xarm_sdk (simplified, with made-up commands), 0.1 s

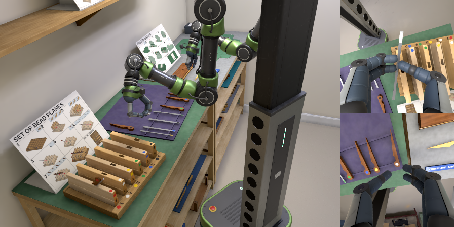R 553 -53 173, 11 5 -99, 41 -91 0, 24, tips 0 -21 145, 12 20 146, -12 20 146. L 189 510 244, -45 -11 -89, -16 99 -4, 0, tips 0 10 127, 12 -7 130, -12 -7 130. Base. Camera -776 1019 972, 69 -46 -55, -60 -80 -8
right.set_servo_cartesian([553.1, -53.5, 172.9, -179.9, -7.0, 23.9])
right.set_gripper_position(161)
right.move_thumb(0.0, -21.1, 145.2)
right.move_index(11.5, 19.9, 146.4)
right.move_middle(-11.5, 19.8, 146.5)
left.set_servo_cartesian([188.9, 510.2, 244.1, -177.2, -27.2, -172.2])
left.set_gripper_position(0)
left.move_thumb(0.0, 9.8, 127.3)
left.move_index(11.5, -7.2, 130.1)
left.move_middle(-11.5, -7.3, 129.9)
base.move(0.0, 0.0, 0.0)

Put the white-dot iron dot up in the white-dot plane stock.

right.set_servo_cartesian([553.3, -53.4, 172.8, -179.9, -7.0, 23.9])
right.set_gripper_position(162)
right.move_thumb(0.0, -20.7, 145.1)
right.move_index(11.5, 19.7, 146.3)
right.move_middle(-11.5, 19.7, 146.4)
left.set_servo_cartesian([152.2, 569.4, 243.3, -177.3, -33.7, -165.8])
left.move_thumb(0.0, 4.6, 124.6)
left.move_index(11.5, -2.6, 127.4)
left.move_middle(-11.5, -2.0, 126.9)
base.move(-0.1, 0.1, 0.0)
